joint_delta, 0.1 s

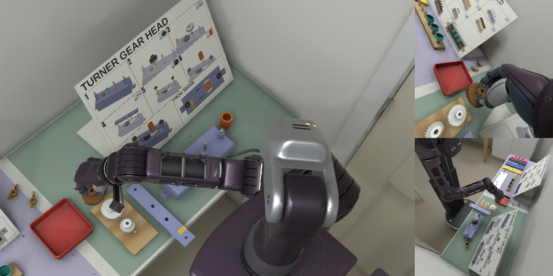R joints 20 18 -44 101 15 -67 20, 463 -4 141, 0 0 -100, 89 46 0, 13, tips 13 27 104, 20 52 105, 4 53 105, -8 36 47, -18 35 42. Torso joints 851. Base. Camera 2 235 1323, 28 -39 -88, -72 -69 8

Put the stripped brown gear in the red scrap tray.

R539420465395484533481488t501517494i499492498m500491496r500500500l500500500 B500500500
